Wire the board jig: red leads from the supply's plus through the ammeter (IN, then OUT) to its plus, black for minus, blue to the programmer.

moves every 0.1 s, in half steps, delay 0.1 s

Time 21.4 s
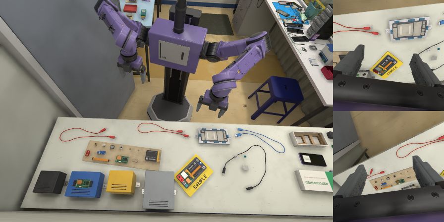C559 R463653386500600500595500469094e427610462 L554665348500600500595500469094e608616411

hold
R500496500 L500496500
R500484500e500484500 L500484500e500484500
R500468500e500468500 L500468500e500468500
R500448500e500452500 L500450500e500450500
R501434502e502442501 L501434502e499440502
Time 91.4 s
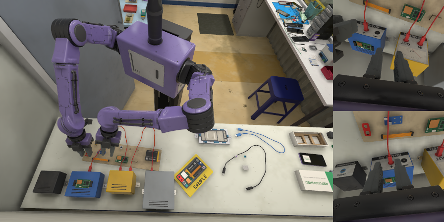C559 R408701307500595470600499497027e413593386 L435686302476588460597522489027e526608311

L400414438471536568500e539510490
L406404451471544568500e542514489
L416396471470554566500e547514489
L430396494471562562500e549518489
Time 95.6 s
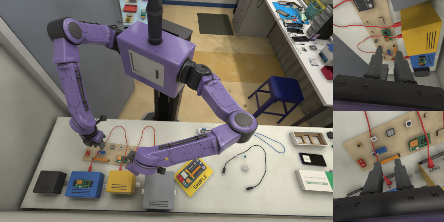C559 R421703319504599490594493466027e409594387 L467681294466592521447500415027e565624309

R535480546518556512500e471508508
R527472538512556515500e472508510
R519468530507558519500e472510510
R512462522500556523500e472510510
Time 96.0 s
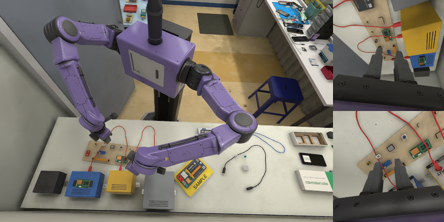C559 R427701327497600500580502440027e404595389 L467681294466592521447500415027e565624309

R504458514494556524500e473510509
R499456504488554524500e475508509
R496456499483550523500e478508510
R494456493479546520500e480506510
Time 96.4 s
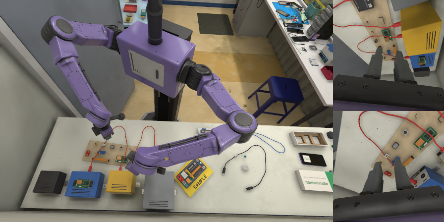C559 R429695329485599501559510420027e400596390 L467681294466592521447500415027e565624309

R491458490478540518500e482506509
R493464489479534514500e486504508
R494470491482528511500e489504505
R496478493486520508500e493502504
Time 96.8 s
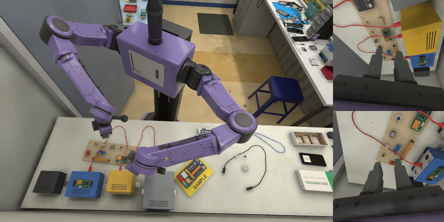C559 R428688328475597495538505408027e397597392 L467681294466592521447500415027e565625309

R497484495e494502502
R498492499495506503500e498502501
hold
hold
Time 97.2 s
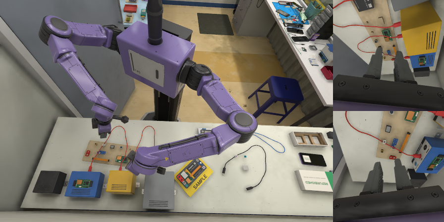C559 R427685327471595491530500404027e396597392 L467681294466592521447500415027e565624309

hold
hold
R500500500 B497500500
B487500500
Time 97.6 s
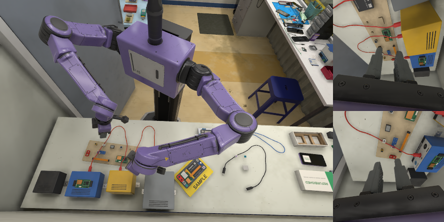C559 R427685327471595491529500404027e396597392 L467681294466592521447500415027e565625309

B470500500
B455500500
B448500500
B449500500
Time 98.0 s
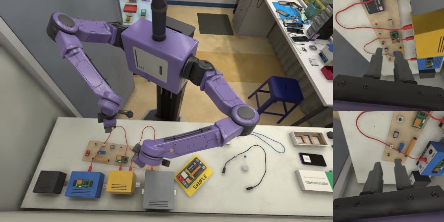C559 R433686337471595491529500404027e401598401 L473682304467592521447501415027e570625318

R501498502500500500500 B457500501
B473500500
B490500501
B500500505
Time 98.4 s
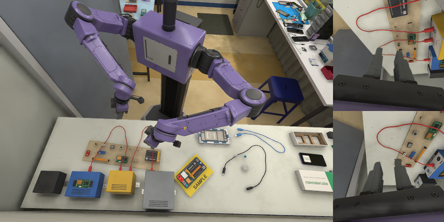C559 R443684353470595490529499404027e411598416 L483680319466592520448499415027e580625333

B502500512
B501500521
R507496504 B500500529
B499500536
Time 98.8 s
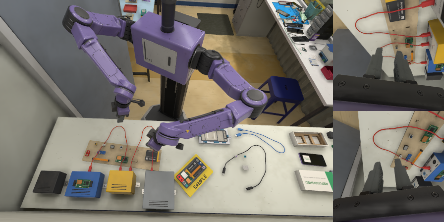C559 R445685348471595490533500406027e412598413 L487681316466592519451500413027e583625335

L504500499 B499500542
B500500549
B500500555
B500500561
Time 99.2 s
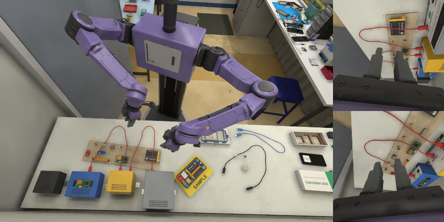C559 R459685341473595486545500411027e417598402 L504681315463592515462500407027e596625345

B500500566
R502498501 L503498503 B500500572
B500500576
L501500502500498500500 B500500580
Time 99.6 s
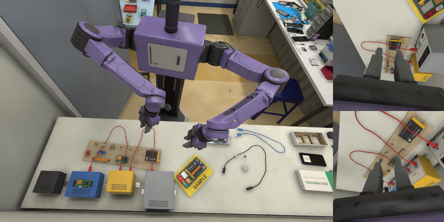C559 R480685333476595481561500421027e427598385 L530681316461592507481500402027e613625363

B500500582
B500500585
B500500587
R501500502 B500500589
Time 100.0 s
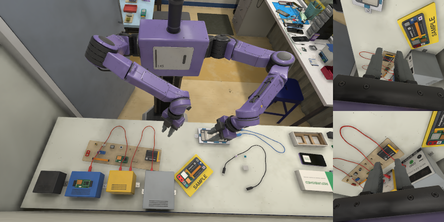C559 R508685329481595476578500437027e444598367 L561681324460592498505500400027e630625389

B500500590
B500500590
B500500589
B500500587
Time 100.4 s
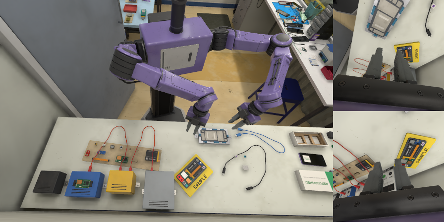C559 R539685333487595472591500459027e466598353 L590681341462592488531500405027e641625422

B500500585
L500498500 B500500582
B500500578
B500500574
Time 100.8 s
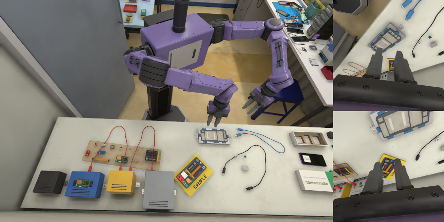C559 R565685343494595470598500482027e490598345 L613681363466592479553500415027e644625454

B500500570
B500500565
B500500560
L498500499 B500500554
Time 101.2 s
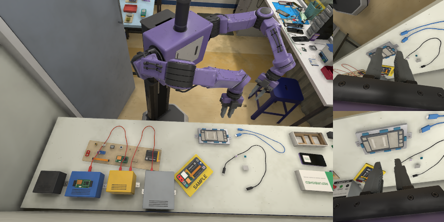C559 R585685356500595469600500502027e512598343 L628681385471592473568500427027e640625481

B500500547
R498500499 B500500540
B500500533
B500500526
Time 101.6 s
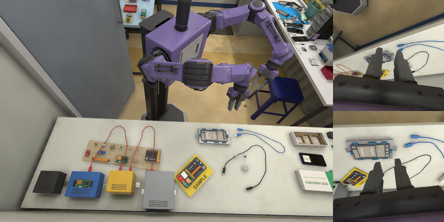C559 R596685366504595470599500515027e526598345 L635681401475592469577500436027e634625499

L499500498500502500500 B500500518
R497500497 L499500496 B500500510
B501500502
B506500490
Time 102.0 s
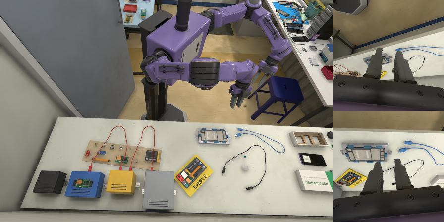C559 R599685370506595470598500520027e532598346 L637681407476592468580500440027e630625506

R499500498 B515500476
L501502496 B524499461
R504504493 L504504491 B532499448
R502504491 B539498438
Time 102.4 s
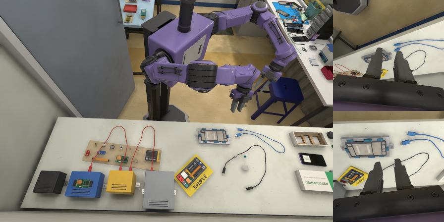C559 R598685360504595469599500512027e530597341 L638681393474592470575499434027e638625495

B544497430
L497500497 B548497424
B549496422
R498500499500502500500 B550496422
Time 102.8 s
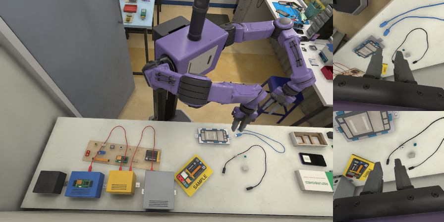C559 R592685330497595469600500492027e522597328 L638681355468592476560500420027e657624457

B548496423
B546497430
R498498501 B541497437
B534498447
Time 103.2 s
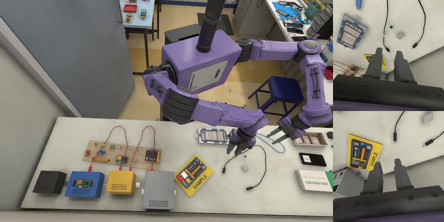C559 R579685302491595471595500470027e510597314 L630682316464592484541500409027e670624411

B526499458
L500496506 B518499473
R502496508 B509499485
R504498507500498500500 L504498507
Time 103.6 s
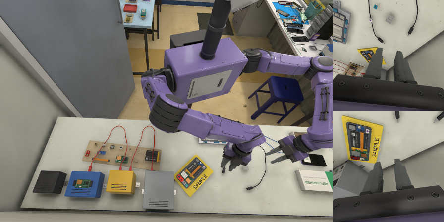C559 R570685288488595472591500460027e502597308 L622681297462592488531500405027e673624383

hold
R501498504
hold
hold
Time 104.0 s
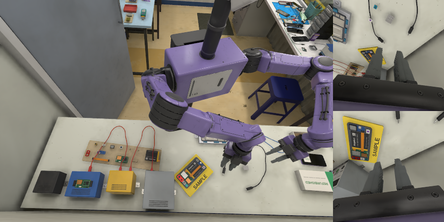C559 R571685289488595472592500460027e501597308 L622681298462592487531500405027e674625382

R508512500500500500504 L497508488500500500504 B500500500
R519524507 L494514479500502500500
R537550515 L489530458
R552572517e564542493 L482544434500504500500
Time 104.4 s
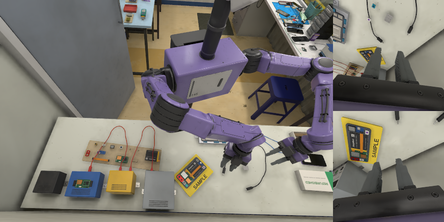C559 R572687289488595472592500460031e503598308 L622682296462592488530500405031e673625381

R563596518e576560492 L476558411500506500500
R565608518500498500500e581574493 L473568400500506500500
R556614516 L473576400500506500500
R543610513499498498500 L474580410
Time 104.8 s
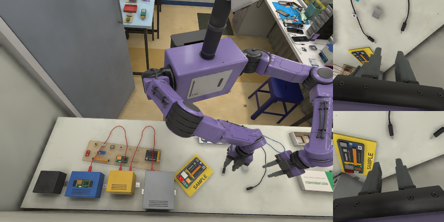C559 R581701292487595472592501460031e514606307 L619691283462592490527501404031e668627369

R525592510 L479586429498504501500
R512570505 L485588450
R503542503 L490578472
L496560486e486536485
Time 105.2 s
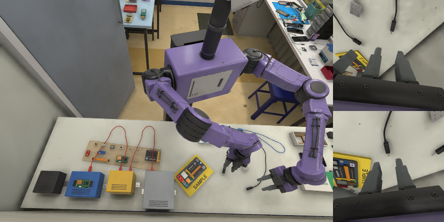C559 R585716293488595472592500461031e522615307 L616704272461592491525501403031e659633357

L498536494
L499518498
hold
hold
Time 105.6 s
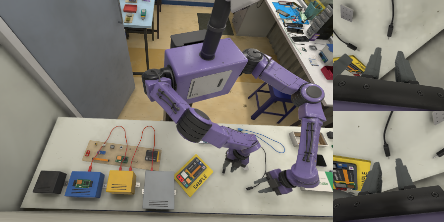C559 R585717294488595472592500461031e523617307 L615710271461592490525500403031e657638355

hold
R500512500
R501526502e505522495
R501548502
R501562502
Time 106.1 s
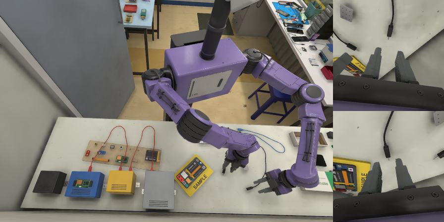C559 R585719294488595472592500461031e523618307 L615711271461592490525500403031e657638355

R501566502
R501558502
R501542502
R499526502
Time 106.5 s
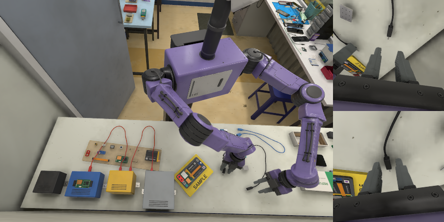C559 R586729294488595472592500461031e526624307 L615711271461592490525500403031e657638354

Re497512497
hold
hold
L500500500
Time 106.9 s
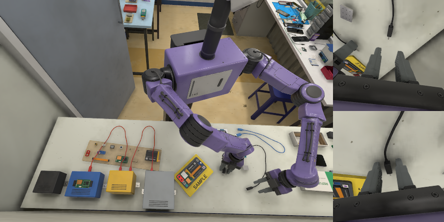C559 R586731294488595472592500461031e527626307 L615711271461592490525500403031e657638354

hold
hold
R498504501500498500469
hold
hold
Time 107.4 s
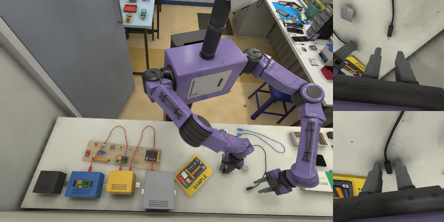C559 R585731294488595472592500461014e526626306 L615711271461592490525500403031e657638355

hold
R500500500 L502506499
R497490503 L500518500
R491478513500498500500 L500530500
R483464527500494500500 L500536500
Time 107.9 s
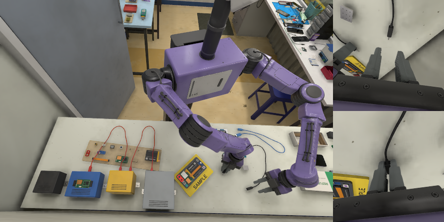C559 R585731294488595472592500461011e526626306 L615711271461592490525500403031e657638355

R471458545500486500500 L501532502
R461458562500478500500e470446498 L499520502499500498500
R453462571501474502500e468448498
R450468576501470502500e466452499
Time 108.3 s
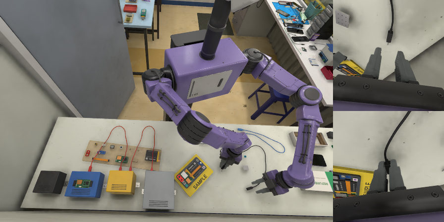C559 R582725300490595471594499467011e523619306 L615716271461592490525500403031e657640354

R452474567501474502500
R463482554500478500500 L500500500
R474488536502486499500
R487494520
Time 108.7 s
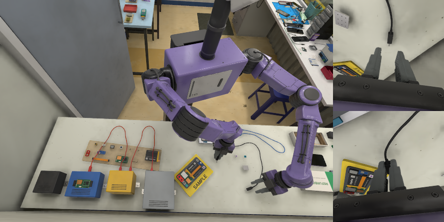C559 R574720310494595470598500481011e519612306 L615717271462592490525500403031e656640354

hold
hold
hold
L500500500
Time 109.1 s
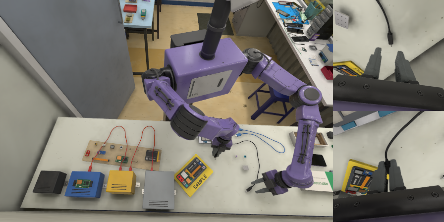C559 R573720313496595470599500484011e518610307 L615717271462592490525500403031e656640354

hold
hold
L501506502500496500500
L502512501500488500500
L507522504500476500500
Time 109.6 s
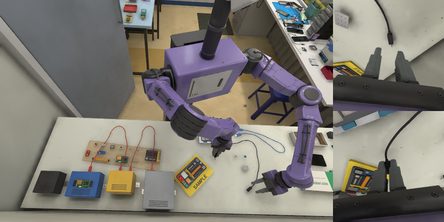C559 R573720313496595470599500484011e518610306 L615717271462592490526500403031e656640354

L512532505500466500500
L514540507500460500500e518512520
L512546507500460500500e515514519
L507548504500468500500e506516509
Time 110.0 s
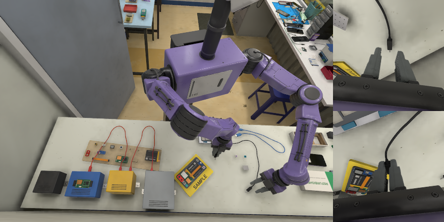C559 R573720313496595470599500484011e518610306 L617721272464592484540500408031e658641356

L500546500500478500500
L492538494500486500500
L485528490
L482516488
